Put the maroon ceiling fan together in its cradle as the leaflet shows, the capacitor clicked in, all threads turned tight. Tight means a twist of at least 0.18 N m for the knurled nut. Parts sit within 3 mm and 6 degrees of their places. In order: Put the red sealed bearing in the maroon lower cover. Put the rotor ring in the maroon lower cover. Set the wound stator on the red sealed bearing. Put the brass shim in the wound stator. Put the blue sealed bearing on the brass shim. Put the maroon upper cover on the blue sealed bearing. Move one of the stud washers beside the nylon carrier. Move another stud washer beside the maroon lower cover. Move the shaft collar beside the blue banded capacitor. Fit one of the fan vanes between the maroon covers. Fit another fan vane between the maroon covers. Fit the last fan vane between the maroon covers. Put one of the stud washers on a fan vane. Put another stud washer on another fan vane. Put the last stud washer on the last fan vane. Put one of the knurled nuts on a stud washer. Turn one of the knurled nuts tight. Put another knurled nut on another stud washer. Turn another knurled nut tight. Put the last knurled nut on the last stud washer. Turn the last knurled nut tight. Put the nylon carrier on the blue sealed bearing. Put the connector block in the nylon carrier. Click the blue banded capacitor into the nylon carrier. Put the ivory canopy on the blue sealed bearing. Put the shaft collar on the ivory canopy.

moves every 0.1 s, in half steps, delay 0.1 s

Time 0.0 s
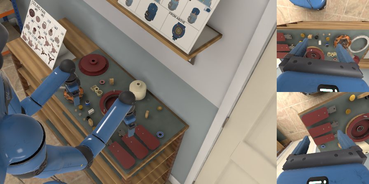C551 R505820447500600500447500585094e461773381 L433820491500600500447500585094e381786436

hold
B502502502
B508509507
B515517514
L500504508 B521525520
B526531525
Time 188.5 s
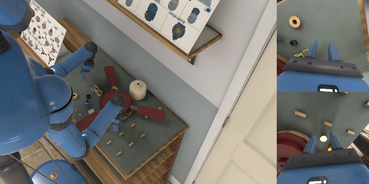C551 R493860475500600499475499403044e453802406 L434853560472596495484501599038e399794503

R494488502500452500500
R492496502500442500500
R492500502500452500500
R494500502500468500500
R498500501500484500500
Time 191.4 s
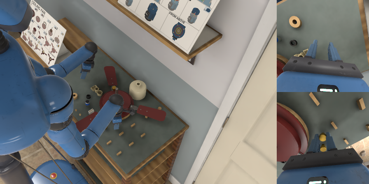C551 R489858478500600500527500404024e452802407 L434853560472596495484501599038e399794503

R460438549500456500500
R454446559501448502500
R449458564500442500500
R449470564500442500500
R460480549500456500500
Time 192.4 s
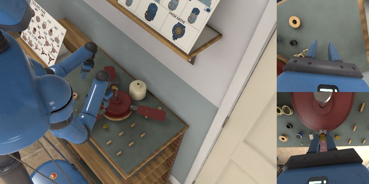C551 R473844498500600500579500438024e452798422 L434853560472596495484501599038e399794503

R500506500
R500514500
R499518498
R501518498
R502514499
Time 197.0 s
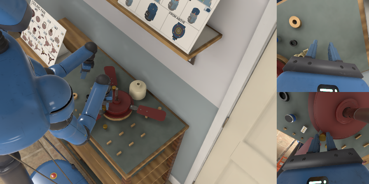C551 R473851498500600499600500496024e452798421 L434853560472596495484501599038e399794503

R500500500502504499500
hold
hold
hold
hold
R500500500500452500500
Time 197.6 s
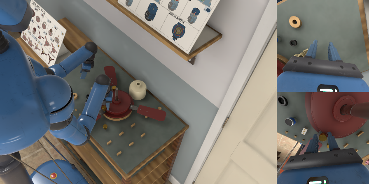C551 R473851498501600500600499494033e452798421 L434853560472596495484501599038e399794503

R500500500500406500500
R500498500498392501500
R500498500498392499500
R500500500500390500500
R499500498500390500500
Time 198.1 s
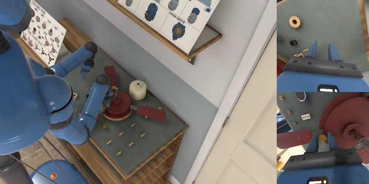C551 R473851498501600500561500580033e452798421 L434853560472596495484501599038e399794503

R499500498500392500500
R500500500500392500500
R500500500500390500500
R500498500498390501500
R500498500498390501500
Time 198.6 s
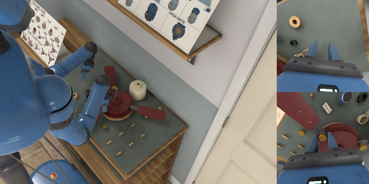C551 R473851498501600500462500592033e452798421 L434853560472596495484501599038e399794503

R500500500500390500500
R500500500500392500500
R500498500500390500500
R500498500500390500500
R499500498499390498500
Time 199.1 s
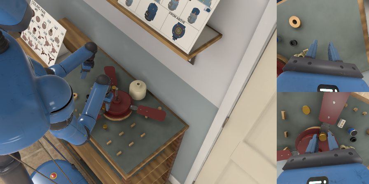C551 R473851498500600501401500513033e452798421 L434853560472596495484501599038e399794503

R499500498498392499500
R500500500498392501500
R500500500500390500500
R500500500500390500500
R500500500500390500500
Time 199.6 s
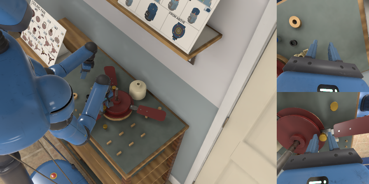C551 R473851498500600500439500421033e452798421 L434853560472596495484501599038e399794503

R500498500500390500500
R499498498500390500500
R500500500500392500500
R500500500500392500500
R500500500500390500500
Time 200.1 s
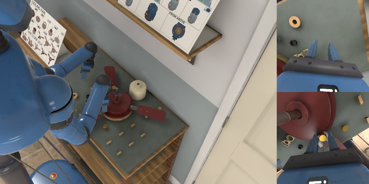C551 R473851498500600500538500407033e452798421 L434853560472596495484501599038e399794503

R500500500499390498500
R500500500499398498467
R499498498500438500500
R499498498500480500500
hold
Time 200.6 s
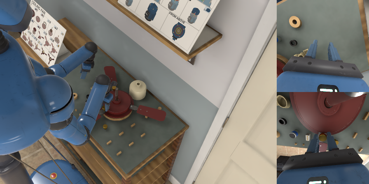C551 R473851498501600500589499454025e452798421 L434853560472596495484501599038e399794503

R500500500500500500500
hold
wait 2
R500500500500546500500
R500500500500594500500
R500500500500608500500
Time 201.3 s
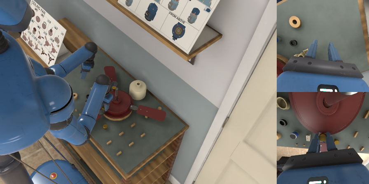C551 R473851498501600500567499426024e452798421 L434853560472596495484501599038e399794503

R500500500500608500500
R500500500500610500500
R500500500502610499500
R500500500502610499500
R500500500502610499500
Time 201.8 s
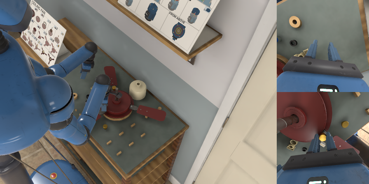C551 R473851498501600500481500402024e452798421 L434853560472596495484501599038e399794503

R500500500502610499500
R500500500502610499500
R500500500502608499500
R500500500502610499500
R500500500502610499500
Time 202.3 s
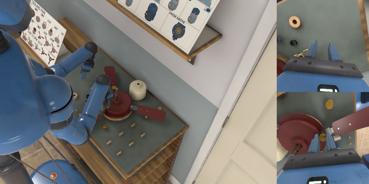C551 R473851498500600500405500467024e452798421 L434853560472596495484501599038e399794503

R500500500502610499500
R500500500502610499500
R500500500499608498500
R500500500499608498500
R500500500502610499500
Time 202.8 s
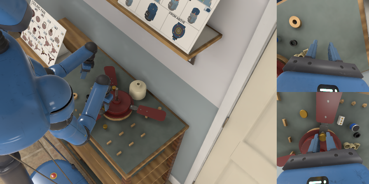C551 R473851498500600500424500565024e452798421 L434853560472596495484501599038e399794503

R500500500502610499500
R500500500500610500500
R500500500500610500500
R500500500500610500500
R500500500500610500500
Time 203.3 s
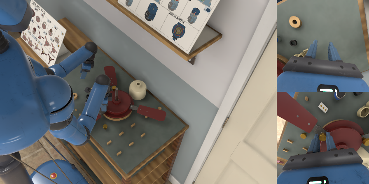C551 R473851498500600500519500598024e452798421 L434853560472596495484501599038e399794503

R500500500502610499500
R500500500502608499500
R500500500500608500500
R500500500502610499500
R500500500501602498510
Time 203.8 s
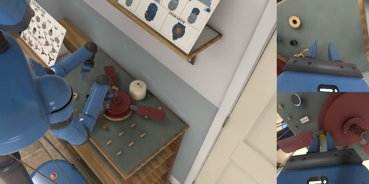C551 R473851498500600500594500533024e452798421 L434853560472596495484501599038e399794503

R500500500499562498508
R500500500500522500500
hold
hold
hold
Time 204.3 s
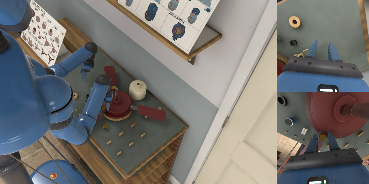C551 R473851498500600500600500494032e452798421 L434853560472596495484501599038e399794503

hold
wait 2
R500500500500454500500
R500500500500408500500
R500498500500392500500
R500498500500390500500
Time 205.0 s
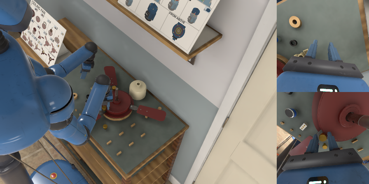C551 R473851498501600500592500538032e452798421 L434853560472596495484501599038e399794503

R500500500500390500500
R499500498500392500500
R499500498500392500500
R500500500500390500500
R500498500498390501500
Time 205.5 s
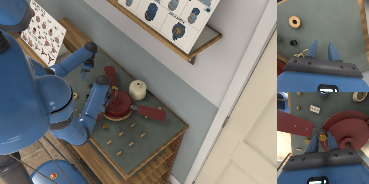C551 R473851498500600501502499600032e452798421 L434853560472596495484501599038e399794503

R500498500498390499500
R500500500500390500500
R500500500500392500500
R500500500500392500500
R500500500500390500500
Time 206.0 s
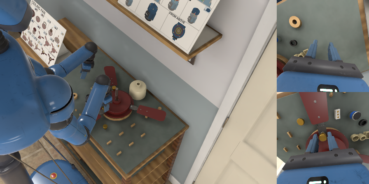C551 R473851498501600500421500561032e452798421 L434853560472596495484501599038e399794503

R500498500500390500500
R500498500498390501500
R499500498498390499500
R500500500500392500500
R500500500500392500500
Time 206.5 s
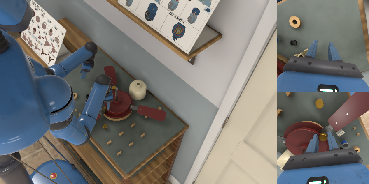C551 R473851498500600500408500461032e452798421 L434853560472596495484501599038e399794503

R500498500500390500500
R499500498500390500500
R500500500500390500500
R500500500500392500500
R500498500500392500500
